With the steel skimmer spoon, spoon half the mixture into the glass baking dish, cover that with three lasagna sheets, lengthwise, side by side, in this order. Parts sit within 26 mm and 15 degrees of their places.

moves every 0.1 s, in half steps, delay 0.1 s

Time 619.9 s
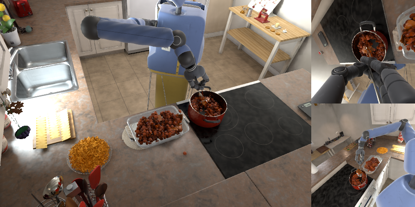C545 R573698488550583524414550507000t500504672i515502677m485505677e426626511

R465586484506500485500
R463578483506500487500
R461566484505500490500
R461538484
R458514483
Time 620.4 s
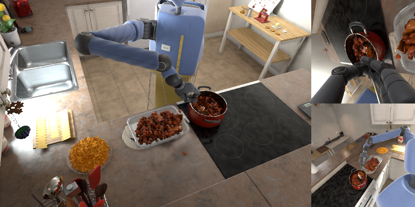C545 R563720483561574528421561509000t500504673i515501677m485504677e411649511

R460504482
R461502484499500503500
R463500483
R465500484
R470500487
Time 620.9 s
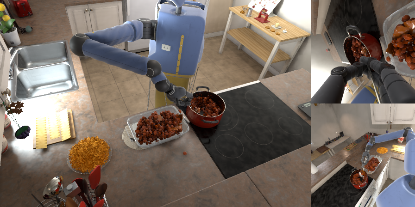C545 R554721479564571529424564510000t500502673i515500677m485503677e405652515

R475500487e501470508
R482498491
R492494496
R516486505495496510500
R540476512494492513500
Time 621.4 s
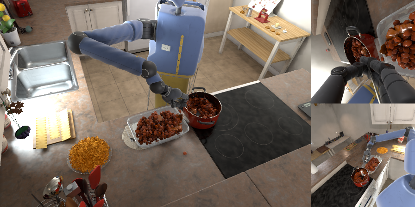C545 R549721477564571529424564510000t500502673i515500677m485503677e402650518

R550458510489484517500
R550442504485474518500
R547432501485468518500
R545432502486468515500
R543436502486468515500
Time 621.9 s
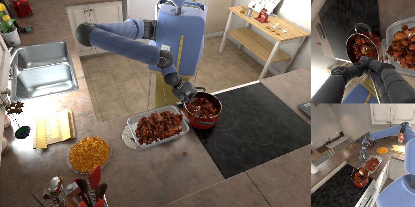C545 R559710478550581532417555491000t500503673i515501677m485504677e421631512

R542438505486468515500
R543438509486468515500
R540440512486470515500
R535450511487474513500
R527464510491480510500
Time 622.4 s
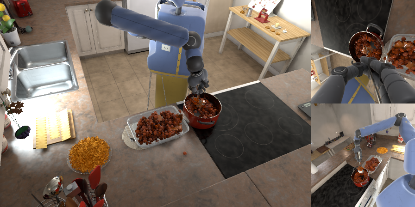C545 R569694479529590533418541460000t500503673i515501677m485504677e449604514

R513480506496490506500
hold
hold
hold
R505498503
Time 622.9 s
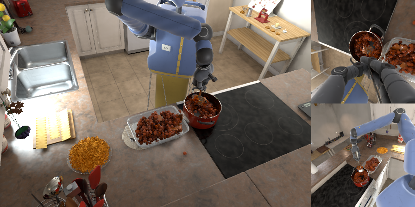C545 R572689480522592531420535451000t500503673i515501677m485504677e459595518

hold
hold
R503498503
hold
hold
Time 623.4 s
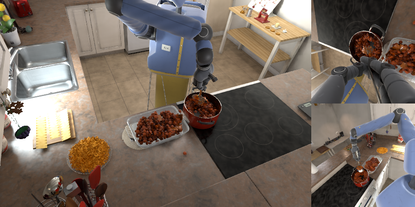C545 R572689480522592531420535451000t500503673i515501677m485504677e459595518

R504512530493490504500
R507528559485480507500
R508544573484476508500
R505554566484478510500
R503566541491486505500
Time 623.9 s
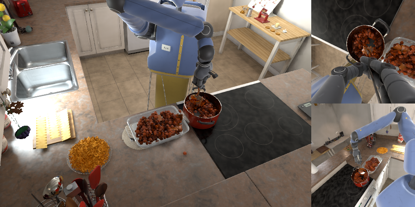C545 R573697492513596524426526438000t500503673i515501677m485504677e460592519

R503570516496496501500e504528475
R501568504500506500500e494538470
R502556506500516500500e487540473
R503538514500526500500e476538479
R502520518498534501500
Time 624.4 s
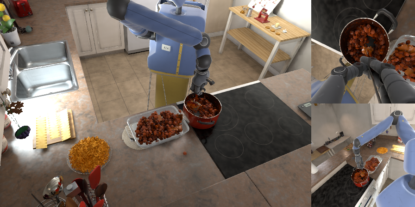C545 R573714495513597522424524440000t500503673i515501677m485504677e461599514

R503510520498538501500
R503508522501540502500
R505506520501540502500
R508502518500538500500
R510500518502538499500
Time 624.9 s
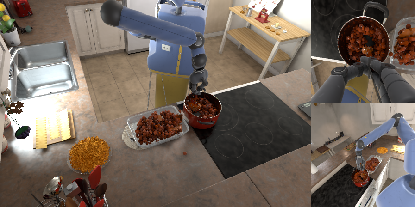C545 R574717500520597514407523473000t500503673i515501677m485504677e452607511

R511498520503538501500
R511498520503538501500
R515500518502538499500
R516498516501540497500e490512495
R514500516503540497500e490512495
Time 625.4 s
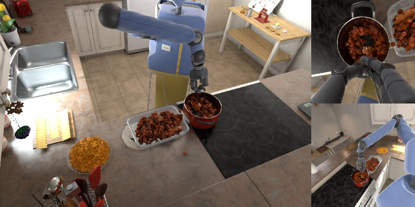C545 R576717504523597506403522507000t500504672i515501677m485504678e451609510

R509500514504536492500
R501504510504532486500
R485512505506526473500
R468522500507516464500
R459528497505512458500
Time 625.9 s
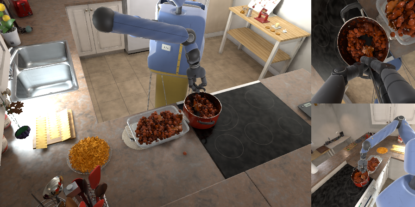C545 R574719505534594501410531531000t500504672i515502677m485505678e442614510

R462532500504510456500
R469536502504510456500e346644533
R478542503504510456500e362648541
R491544505504510461500e388642538
R504544505503508465500e412634532
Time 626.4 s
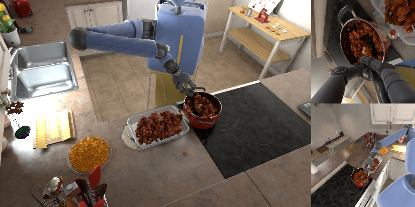C545 R564726505564577499429559539000t500504673i515501677m485504678e406643516

R518536502503506472500e444612521
R524524502502504476500e463586517
R513510500501502477500
R493498498499500473500
R472490497500496468500
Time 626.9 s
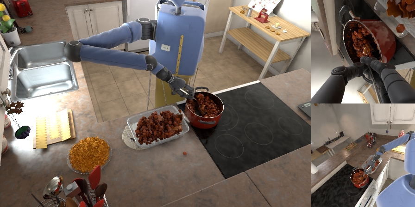C545 R566731504579561496446573542000t500504672i515502677m485505678e393667522

R458494493500496462500
R455502486501494460500
R455508479500492458500
R460510476500490458500
R465514472503490459500e469588559
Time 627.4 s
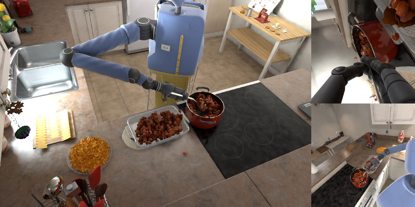C545 R555731501594534501469586540000t500504672i515502677m485505678e375690541

R472512467503488459500e488580538
R480508465504486461500e502572518
R485494463505486465500e512564504
R489480461505486471500
R490472465504486475500
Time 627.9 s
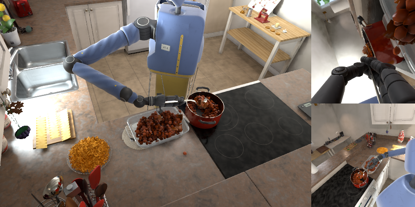C545 R548731492599501514493591541000t500504672i515502677m485505678e373708548

R495474472504490480500
R501484485502494487500
hold
hold
hold
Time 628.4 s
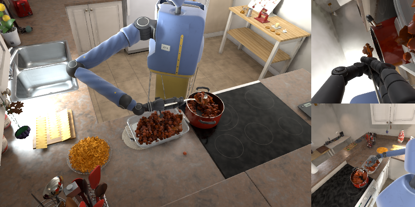C545 R546727487597490521501591542000t500504672i515502677m485505678e377715545

R503498501
hold
R502496499
R500496500501500497500
hold
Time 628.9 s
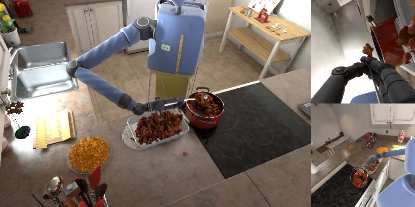C545 R546726486597489521501591542000t500504672i515502677m485505678e377715545

hold
hold
hold
R482498496500504500500
R456498488500506500500
R428500482502508499500
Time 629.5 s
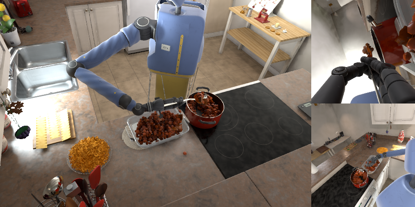C545 R544726486597489519502590543000t500504672i515502677m485505678e376715547

R413500479504510499500
R403500476504512499500
R402500474504512499500e459488567
R401500476502512499500e462482563
R401502481501510502500
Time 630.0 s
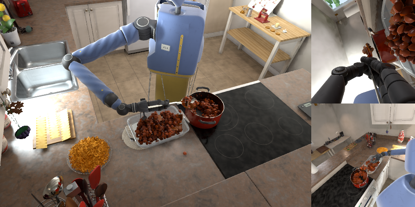C545 R521727479599489510506589545000t500504672i515502677m485505678e365712563

R398504486501508504500
R399504488501508504500
R399506490499508504500
R402506491499508504500
R399504490500508506500
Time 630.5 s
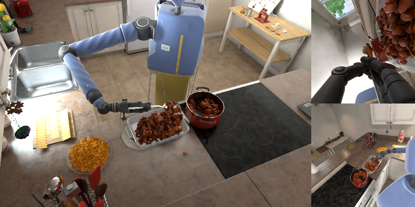C545 R493729475600493501506589544000t500504672i515502677m485505678e356706579

R401504489500508506500
R401506489500508506500e484474541
R401506489499508504500
R401504489499508504500
R401504489500508506500
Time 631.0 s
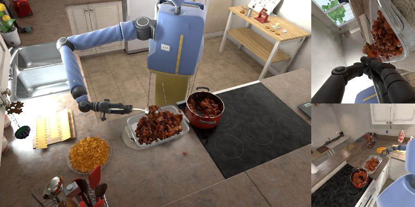C545 R465731472600498493505590544000t500504672i515502677m485505678e352699592

R404504490500508506500
R408504489499508509500
R425498492501506515500
R444486491501504523500
R475476494501502529500e499448496
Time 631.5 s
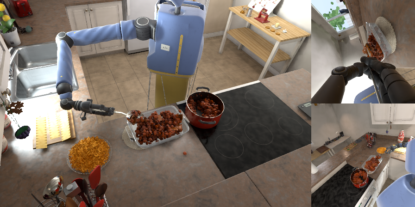C545 R439733469599507486500590544000t500504672i515502677m485505678e349693600

R500470494501500535500e501452485
R520472497503498539500e504454473
R529470499503498539500e507446470
R535468499505498539500e509442463
R539468497505498539500e509442459
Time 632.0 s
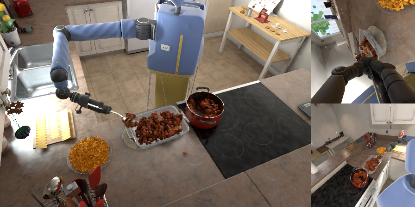C545 R438728467592537485474585545000t500504672i515502677m485505678e349680597

R543464496505498539500e515444451
R547458497505498539500e519440445
R549456494505498539500e524432439
R551458495505498539500
R555458494506498536500
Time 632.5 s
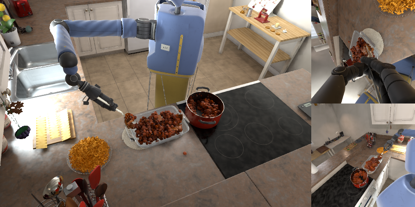C545 R448720466574566488446569548000t500504672i515502677m485505678e353664585

R559462495506498536500
R561468494507500538500
R561472494505500539500
R565478493505498539500e570416415
R568482494506498536500e585394421
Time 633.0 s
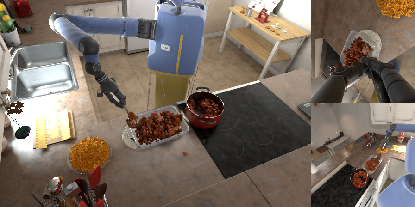C545 R462712464547588491426544551000t500504672i515502677m485505678e365644565

R566486495506500536500e596384427
R561490494503500535500e602388434
R551494495503500528500e593412445
R539496497503500522500e576438457
R521498499502500512500e544470474
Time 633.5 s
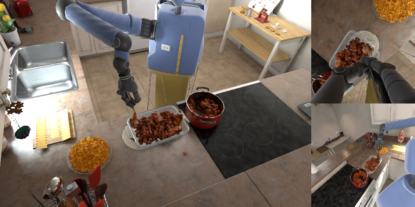C545 R477710462518598496416517552000t500504672i515502677m485505678e390616547

R509498501499500504500
hold
hold
hold
hold
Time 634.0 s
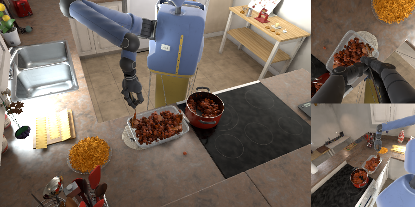C545 R479711462512599497415512552000t500504672i515502677m485504678e395612544

R504496501501500502500
R505496503
R505496503
hold
hold
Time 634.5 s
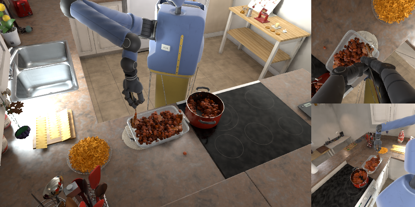C545 R480711461512599497415511552000t500504672i515502677m485504678e396611543

hold
hold
hold
hold
hold
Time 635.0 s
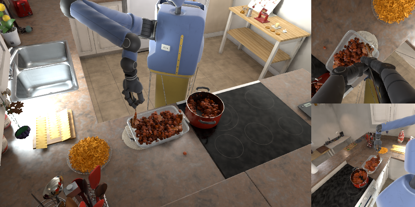C545 R480711461512599497415511552000t500504672i515502677m485504678e396611543

hold
hold
hold
hold
hold
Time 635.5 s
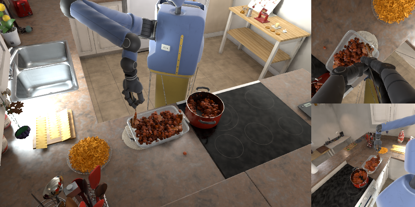C545 R480711461512599497415511552000t500504672i515502677m485504678e396611543

hold
hold
hold
hold
hold
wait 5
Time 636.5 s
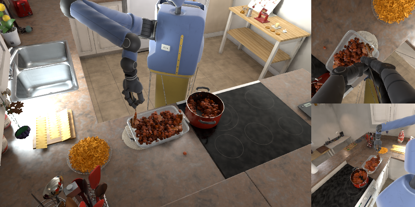C545 R480711461512599497415511552000t500504672i515502677m485504678e396611543

hold
hold
hold
hold
hold
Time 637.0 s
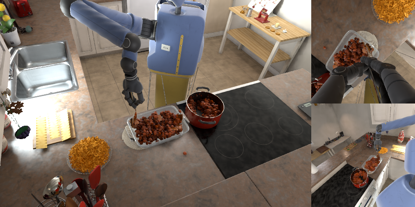C545 R480711461512599497415511552000t500504672i515502677m485504678e396611543

hold
hold
hold
hold
hold
R486464503499494490500e483478537
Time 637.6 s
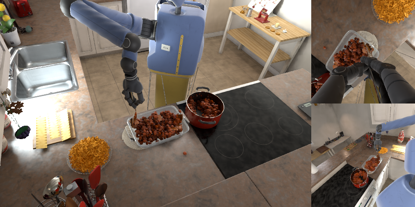C545 R480711461512599497415511552000t500504672i515502677m485504678e396611543

R470432504499490477500e459480567
R465426510498490469500e436510572
R471450514497490465500
R481478513498494463500e417578549
R492502515498498463500e418596545
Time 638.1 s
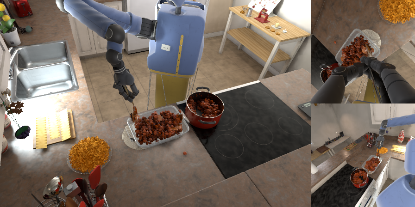C545 R474698463532595497416529545000t500504672i515502677m485504678e384612558

R498518518500500462500e422600545
R501522523500500462500e428598550
R504526524497500461500e433602552
R506532523497500461500e438602555
R508536523497500461500e448600551
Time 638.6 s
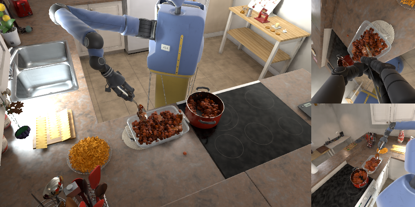C545 R473703467561579496430556544000t500504672i515502677m485504678e366636570

R513542521499500460500e455602547
R525548523499500460500e462600543
R538554525499500460500e470598536
R551554527499500465500
R563552529498500469500
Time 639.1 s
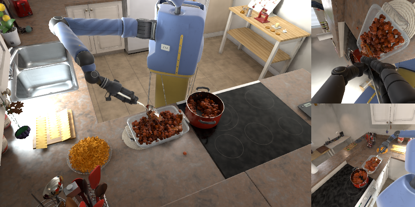C545 R478714473584554496453577543000t500504672i515502677m485505678e355660580

R571550529499500473500
R571552529500500475500
R555550519499500479500
R536550513499500485500
R515546506499500492500e500526494
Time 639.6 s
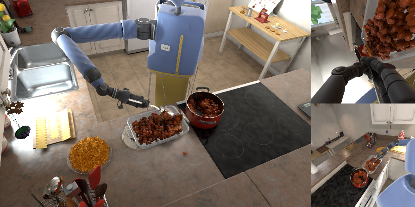C545 R494728479594534496471586542000t500504672i515502677m485505678e354677579

R501542502
R493536498
R490528495
R487506494
R486484496
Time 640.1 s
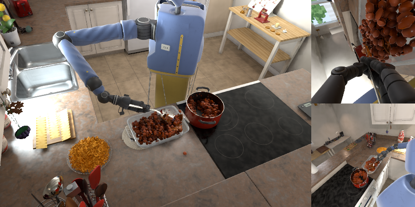C545 R494737479596528496476588542000t500503673i515500677m485503677e354683578

R477464499
R462452500
R436460505
R420478506
R428500505e489492537
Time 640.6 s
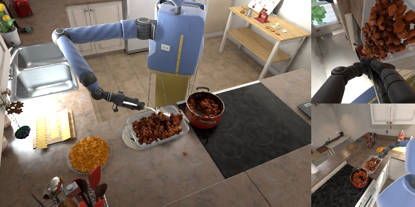C545 R484730479595530496474587542000t500503673i515501677m485504677e352679585

R449514500e494498519
R473528496e499506503
R489536491e503510490
R492534490
R490526489
